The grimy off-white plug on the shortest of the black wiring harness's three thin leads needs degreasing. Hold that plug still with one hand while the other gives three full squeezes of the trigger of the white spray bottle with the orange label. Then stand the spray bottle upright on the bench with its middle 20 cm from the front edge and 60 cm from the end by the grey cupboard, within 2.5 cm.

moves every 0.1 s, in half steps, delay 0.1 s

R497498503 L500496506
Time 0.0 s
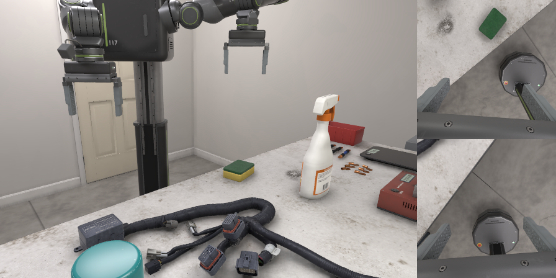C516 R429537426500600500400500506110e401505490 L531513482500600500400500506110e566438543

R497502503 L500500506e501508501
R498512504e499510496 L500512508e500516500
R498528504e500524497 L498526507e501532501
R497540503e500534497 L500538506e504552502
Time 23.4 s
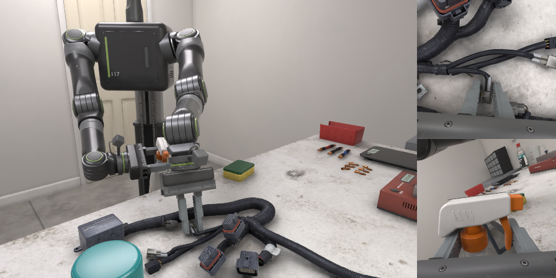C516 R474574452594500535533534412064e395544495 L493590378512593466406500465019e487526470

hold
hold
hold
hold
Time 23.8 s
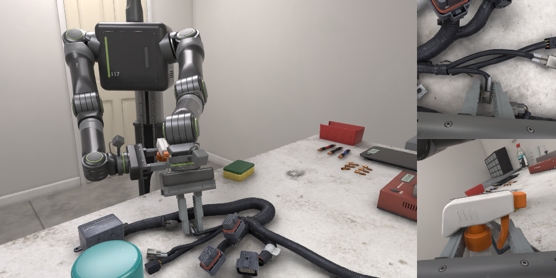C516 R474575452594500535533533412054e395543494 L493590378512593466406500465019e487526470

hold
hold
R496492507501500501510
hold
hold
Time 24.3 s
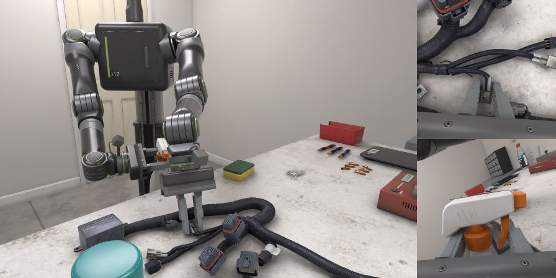C516 R473574452594500535533534412053e395543494 L493590378512593466406500465019e487526470

hold
hold
hold
R497494506504500502474
hold
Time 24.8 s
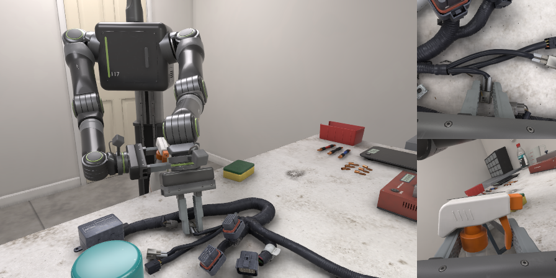C516 R473574452594500535533534412064e395544495 L493590378512593466406500465019e487526470

hold
hold
hold
hold
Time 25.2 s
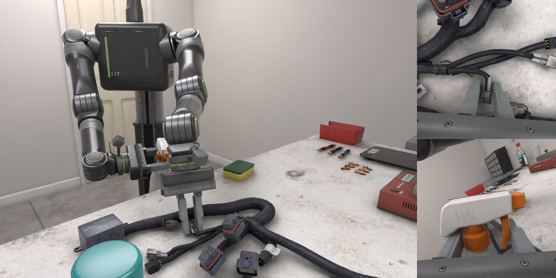C516 R474575452594500535533534412054e395543494 L493590378512593466406500465019e487526470

hold
hold
R496492507501500501510
R497492506501500501509
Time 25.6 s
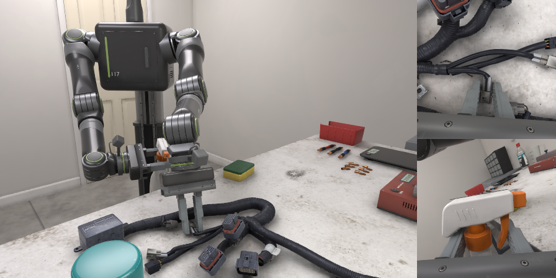C516 R473575452594500535533535412053e395543494 L493590378512593466406500465019e487526470

hold
hold
R496494507501500499497
hold
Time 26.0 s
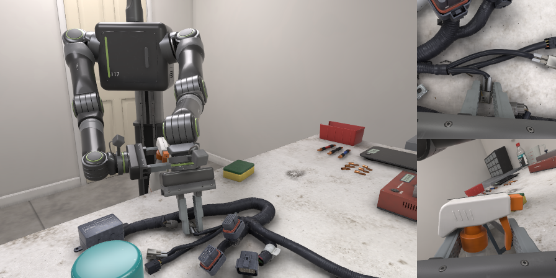C516 R474574452594500535533534412063e395543495 L493590378512593466406500465019e487526470

R497494506501500501496
R497492506503500503508
hold
hold
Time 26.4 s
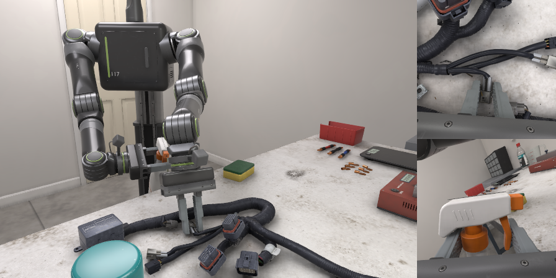C516 R474574452594500535533534412062e395543494 L493590378512593466406500465019e487526470

hold
hold
hold
hold
hold
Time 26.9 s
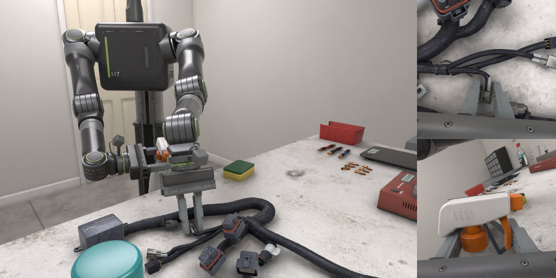C516 R474574452594500535533534412063e395544495 L493590378512593466406500465019e487526470

hold
hold
L497498508500500500522
hold
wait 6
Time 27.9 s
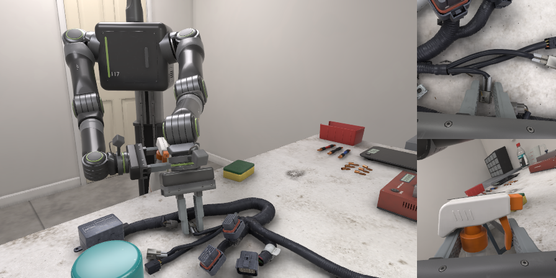C516 R474574452594500535533534412063e395544495 L493590378513593466406500465028e487526470

hold
L496498507
R493482501500500500500 L494486511
R490464495499500499500 L491464520
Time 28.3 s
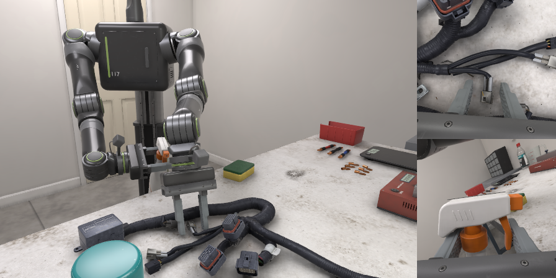C516 R473574452594500535533534412063e395544495 L493589378512593466406500465041e487526470

R489442491496500498500 L491444528497502500500
R488422490492500497500 L491430534491506503500
R485414490489500494500 L491436537486514505500
R485412490489500494500 L492452535480520508500
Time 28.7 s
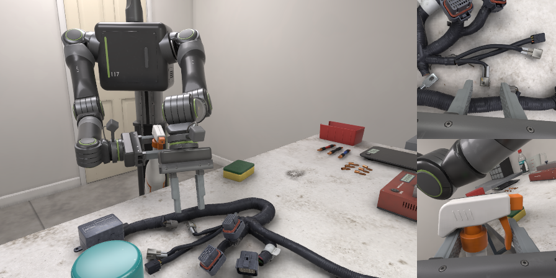C516 R471562449594501535534528410063e394547497 L491578384510592462405497469041e491537476

R486414491487500495500 L493464534477524511500
R489414494486500494500 L493468534476526509500
R490414495485500493500 L492468535476526509500
R492412497485500493500 L489466538474526511500
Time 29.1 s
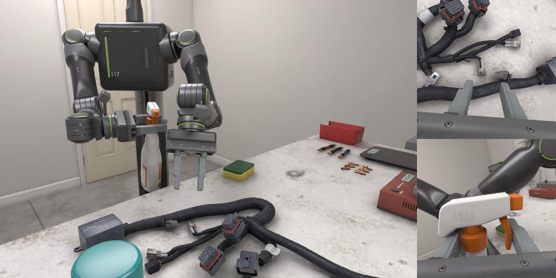C516 R469544446594500535535516408063e394547497 L490570391495584446402487488041e500549488

R492412497485500493500 L490466539474526511500
R494414494486500494500 L492466541476526512500
R497426494489500494500 L490466542477526511500
R497444497492500497500 L489464544476526509500
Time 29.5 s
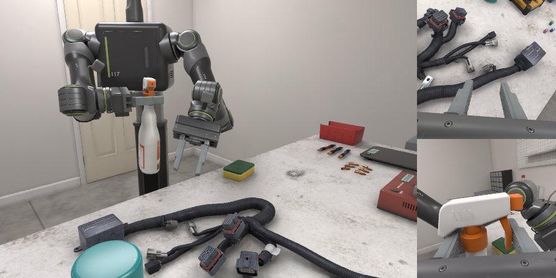C516 R468526444594500535535504407063e394543494 L488563399477571434403478511041e511555500

R497464500496500498500 L490462545474524511500
R497482503499500499500 L490462548474524511500
L490460551476526509500
L490460553476526509500
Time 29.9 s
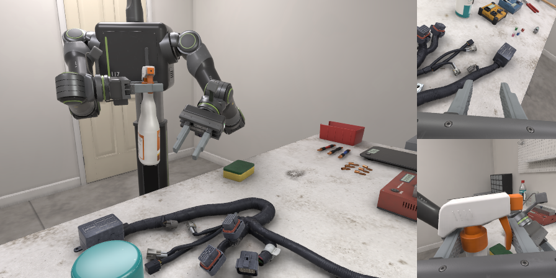C516 R468520443593500536536500407063e394540491 L486555409459556428409476533041e522557512

L490458556474526511500
L488458561474526511500
L487456562476526509500
L487456562476524509500
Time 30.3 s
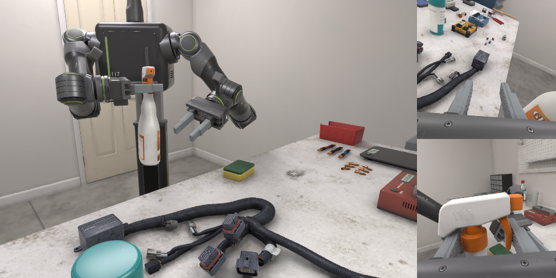C516 R468520443593500536536500407063e394541491 L485547421441538429419478555041e535555524

L486456563476524509500
L483456566476526509500
L480458563476528509500
L477460560474526511500
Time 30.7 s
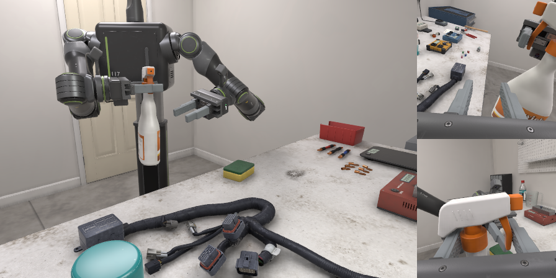C516 R468520443593500536536500407063e393541491 L482537435426522436433485573041e545549535

L470460559473526509500
L466462557474526508500
L468466550477524508500
L473474539484518507500
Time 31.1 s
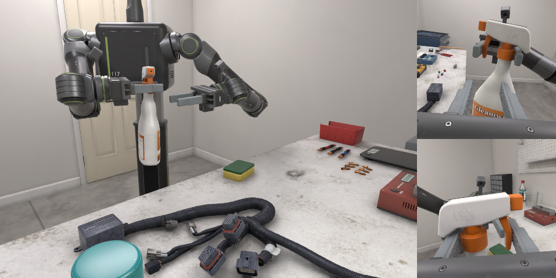C516 R468520443593500536536500407063e393540491 L476529447414505449449496586041e548547540

L482484525490510504500
L490492512496504501500
hold
hold
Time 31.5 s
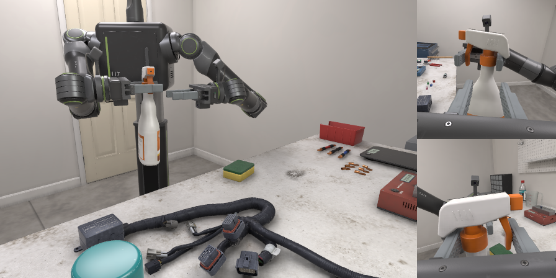C516 R468520443593500535535500407063e393540491 L473527451411500455455500589041e548547541

hold
hold
hold
L499500501
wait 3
L483498497
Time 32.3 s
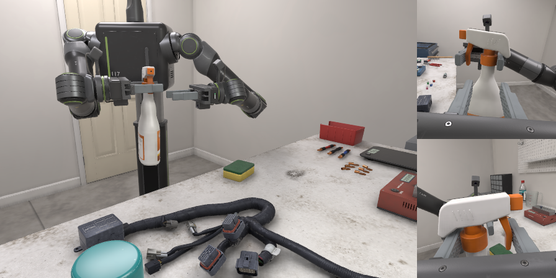C516 R468520443593500535535500407063e393540491 L473527451411500455455500589041e548548541

L465498489
L448500480
L440500474
L437500474
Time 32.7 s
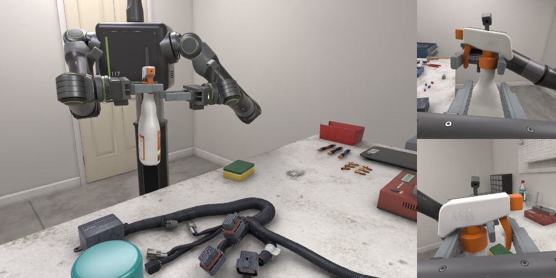C516 R468520443593500535535500407063e393541491 L467527448411500455455500589041e540555536

L441498476
L454498483
L469498491
L486498497
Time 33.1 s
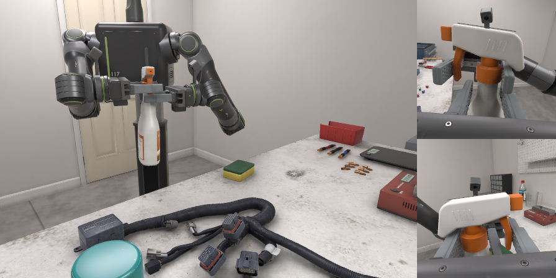C516 R468520443593500535535500407063e394540491 L454528442411500455455500589041e523564527

L496498501
hold
hold
L498498504500500500485
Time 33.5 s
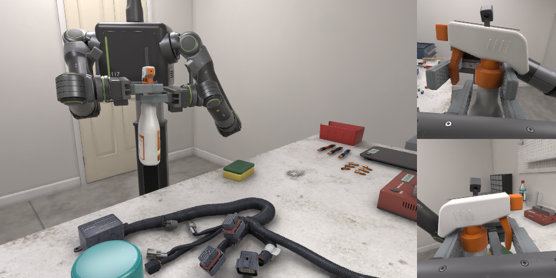C516 R468520443593500535536500407063e394540491 L453528441411500455455500589041e521565526

hold
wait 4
R497496506500500500510
R497496506500500500508 L497496503500500500490
hold
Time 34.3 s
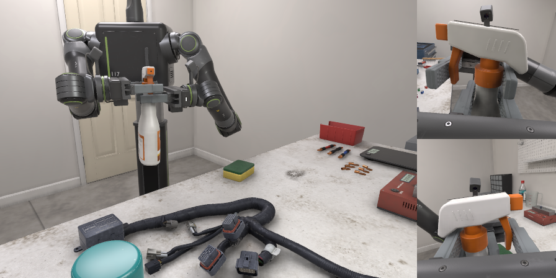C516 R468520443594500535535500406063e394541491 L453528441411500455455500589032e521565526

hold
R497496506
hold
R497500506 L501498501
R497506506 L507498504
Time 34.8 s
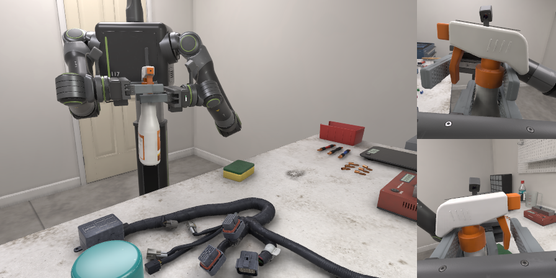C516 R468520443594500535535500406071e394540491 L453528441411500455455499589032e521565526

R497508506 L518498508
L531494515
L539492521
L542494521
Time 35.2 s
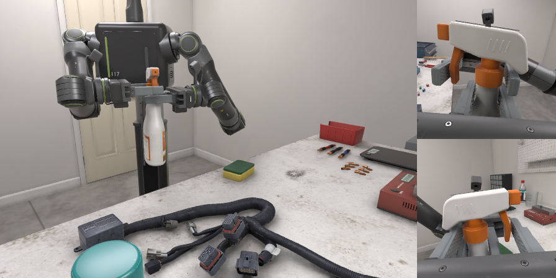C516 R468521443593499535535500406071e394541492 L457528442411500455455499589032e527562529

L539496515500494500500
L534500504500482500500
L530502494500474500500
L526502487499468499500
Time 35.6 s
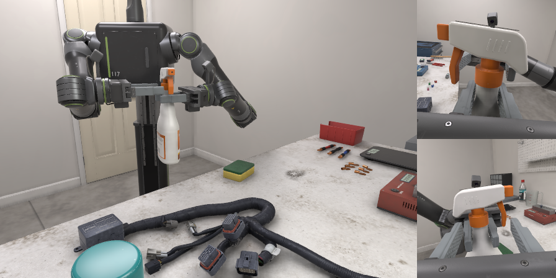C516 R468522443593500535535500407071e394541492 L467529445414500449449499586032e537556536

L526502484499466499500
L527498485499468501500
L530496488499470501500
L533496488500470500500
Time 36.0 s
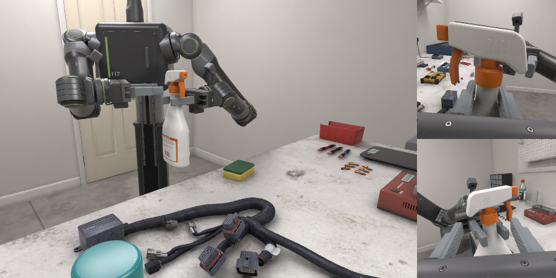C516 R468522443594500535535500406071e393541491 L473530441429500430430500571031e538557542

L536494488500468500500
L541492488500468500500
L547488489500468500500
L555488489500466500500
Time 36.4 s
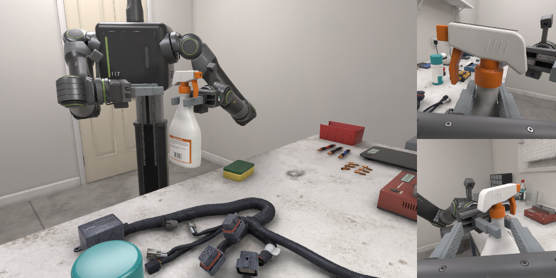C516 R468522443594500535535500407071e394541491 L482530438447501415415500553031e539557546

L567488492497464500500
L577488494497464500500
L588488497500464500500
L599488500500464500500
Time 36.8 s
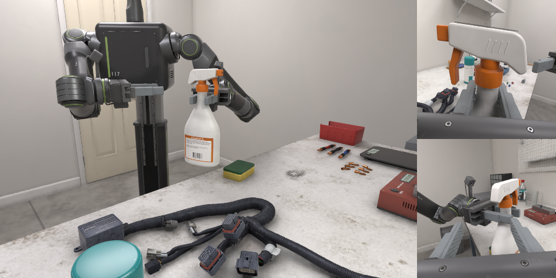C516 R468522443594500535535500406071e393541491 L497528435471500404404500529031e543553549

L607488506500464500500
L610492509500468500500
L611492513500470500500
L610496517499472499500
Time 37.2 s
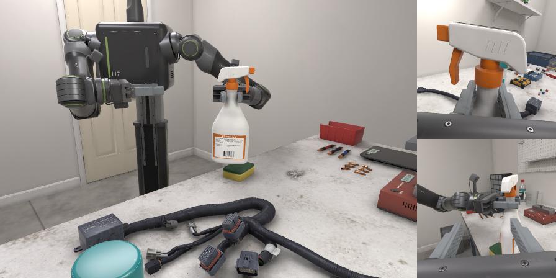C516 R468522443594500535535500406071e393541491 L519527435495500400400500505031e556538554

R496498504 L610502520499476499500
L610508523500478500500
L605510524501478499500
L601512525500480497500
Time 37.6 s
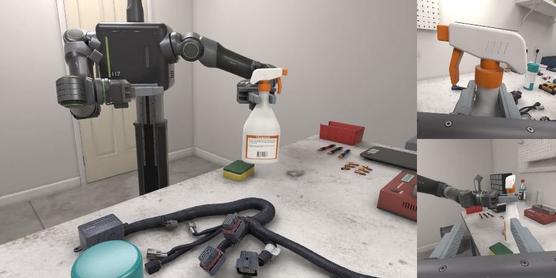C516 R468522443594500535535500406071e393541491 L543529439512500401401499488031e565517560

L591516526499482499500
L579518525500486500500
L562522521500488500500
L542530518500490500500
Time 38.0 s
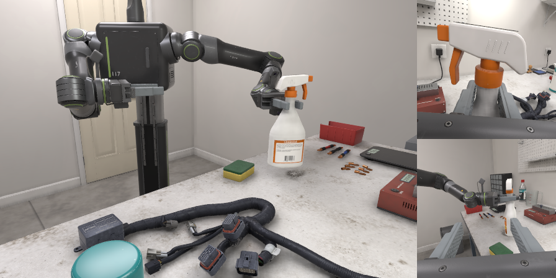C516 R468522443594500535535500406071e393541491 L563533443524500403403500476031e568506563

L524532513
L508528506
L500522503
L496514504
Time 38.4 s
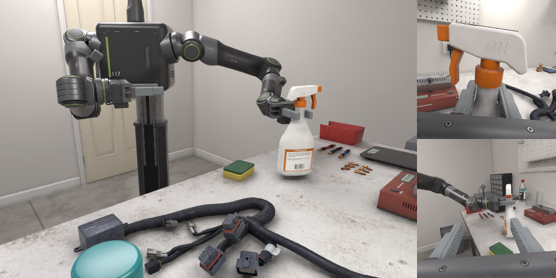C516 R468522443594500535535500406071e393541491 L570541445529500404404500471031e566515566

L496506504
L497504503
L498502504
hold
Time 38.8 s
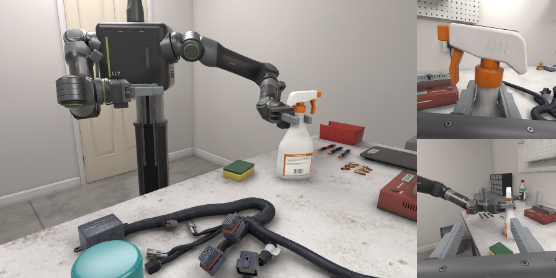C516 R468522443594500535535500406071e393541491 L570544445529500404404500471031e564519567

hold
hold
hold
R499498501
hold
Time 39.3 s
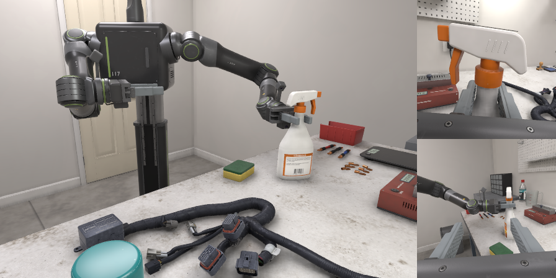C516 R468522443593500535535500407071e393541491 L570544445529500404404500471031e564520566

hold
hold
L498504504500500500521
hold
hold
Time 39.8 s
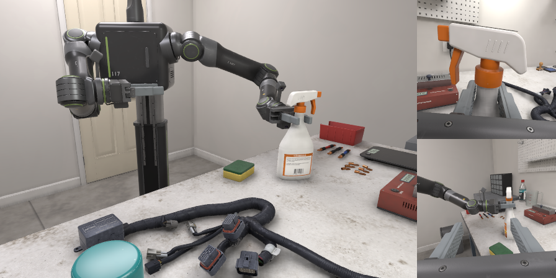C516 R468522443593500535535500407071e393541491 L570544445529499404404500471031e564520566

R499498501
hold
hold
L494496517
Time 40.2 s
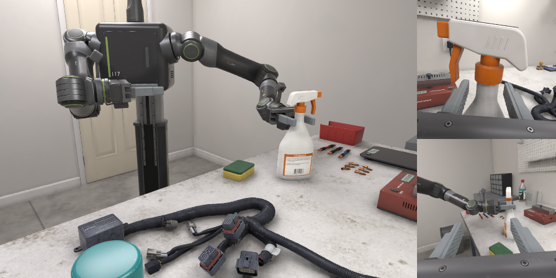C516 R468522443594500535535500406071e393540491 L570545445529500404404500471052e563521567

L486496535
L483496555
L478496570
L475492579
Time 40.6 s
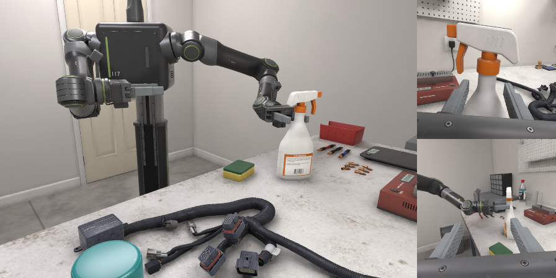C516 R468522443593500535535500407071e393541491 L568545454529500404404500471052e565515570

L475486581
L477482574
L480482563
L486486543
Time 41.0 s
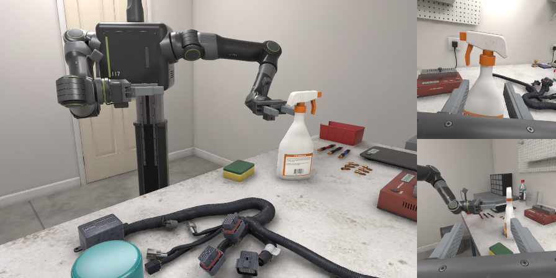C516 R468522443593500536536500407071e393540491 L563542470528500404404500472052e567496575

L492490521
hold
hold
hold
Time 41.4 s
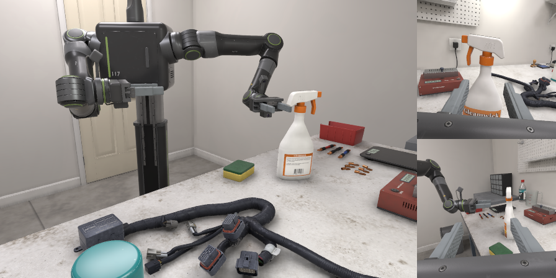C516 R468522443594500535535500406071e393540491 L561541474529500404404500471052e568489573

hold
hold
L500496503
hold
hold
